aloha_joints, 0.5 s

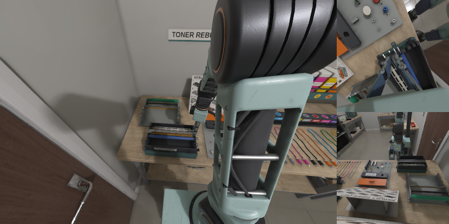R joints -35 17 -36 124 14 44 -86, 409 13 1024, 0 -1 -100, -97 25 0, 15. Torso joints 423. Base. Camera 1 142 1562, 71 6 -70, 8 -100 0
[-0.606, 0.288, -0.634, 2.162, 0.237, 0.762, -1.499, 0.11, 0.423, 0.000, 0.000, 0.000]

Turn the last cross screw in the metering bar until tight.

[-0.375, 0.294, -0.374, 2.181, 0.156, 0.691, -2.586, 0.11, 0.423, 0.000, 0.000, 0.000]
